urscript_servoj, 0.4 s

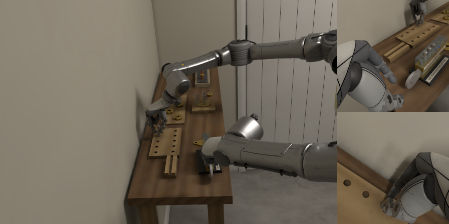R joints 72 42 -64 63 -122 59 -140, 809 -171 48, 0 0 -100, 100 0 0, 2, tips 16 37 134, 17 62 136, 7 47 80, -11 44 71. L joints 75 81 -83 110 -75 31 -159, 558 189 137, -16 -38 -91, -92 39 0, 12, tips 15 -31 134, 16 -71 136, 7 -47 80, -11 -44 71. Torso joints 701. Base. Camera 579 1118 810, 12 -88 -46, -99 -8 -10
servoj([1.2579, 0.7376, -1.1118, 1.1015, -2.1231, 1.0222, -2.4419]) # right
rq_move(251) # right
set_thumb([0.016, 0.037, 0.134]) # right
set_index([0.017, 0.062, 0.136]) # right
set_middle([0.007, 0.047, 0.080]) # right
set_ring([-0.011, 0.044, 0.071]) # right
servoj([1.3033, 1.4223, -1.4510, 1.9176, -1.3103, 0.5369, -2.7753]) # left
rq_move(226) # left
set_thumb([0.015, -0.031, 0.134]) # left
set_index([0.016, -0.071, 0.136]) # left
set_middle([0.007, -0.047, 0.080]) # left
set_ring([-0.011, -0.044, 0.071]) # left
set_torso([0.701])
set_base([0.000, 0.000, 0.0000])

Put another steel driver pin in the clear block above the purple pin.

servoj([1.2475, 0.7350, -1.0838, 1.1042, -2.1372, 1.0366, -2.4515]) # right
rq_move(255) # right
set_thumb([0.017, 0.049, 0.130]) # right
set_index([0.019, 0.051, 0.132]) # right
set_middle([0.007, 0.048, 0.074]) # right
set_ring([-0.011, 0.044, 0.065]) # right
servoj([1.2956, 1.4180, -1.4555, 1.9166, -1.3183, 0.5270, -2.7748]) # left
set_thumb([0.015, -0.030, 0.134]) # left
set_index([0.016, -0.070, 0.135]) # left
set_ring([-0.011, -0.044, 0.070]) # left
set_torso([0.707])
set_base([0.000, 0.000, -0.0003])
